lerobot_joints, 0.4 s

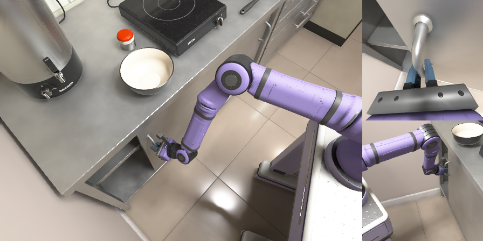R joints 10 86 28 90 10 -57 -33, 953 45 685, 86 -2 -50, -2 -100 0, 13. Camera 677 342 1714, 18 -41 -89, -93 -37 -2
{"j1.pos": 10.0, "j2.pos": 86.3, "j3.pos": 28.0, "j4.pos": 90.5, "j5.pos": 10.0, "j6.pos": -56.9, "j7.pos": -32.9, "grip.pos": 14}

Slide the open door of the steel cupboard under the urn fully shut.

{"j1.pos": 7.2, "j2.pos": 87.2, "j3.pos": 29.2, "j4.pos": 87.1, "j5.pos": 13.1, "j6.pos": -56.0, "j7.pos": -35.3, "grip.pos": 0}
